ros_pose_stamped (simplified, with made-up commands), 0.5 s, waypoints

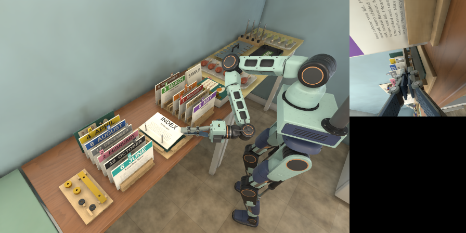R 480 231 39, 96 28 -8, -5 -11 -99, 3. Base. Camera 317 851 744, 24 -68 -69, -94 -35 2
pose: {position: {x: 0.4800, y: 0.2310, z: 0.0391}, orientation: {x: -0.607, y: 0.411, z: -0.434, w: 0.523}}
gripper: {position: 0.0028}
base: {forward: 0.0000, left: 0.0000, turn_left: 0.000}

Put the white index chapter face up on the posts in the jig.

pose: {position: {x: 0.4798, y: 0.2316, z: 0.0312}, orientation: {x: -0.618, y: 0.406, z: -0.433, w: 0.515}}
gripper: {position: 0.0130}
base: {forward: -0.0001, left: 0.0000, turn_left: 0.000}
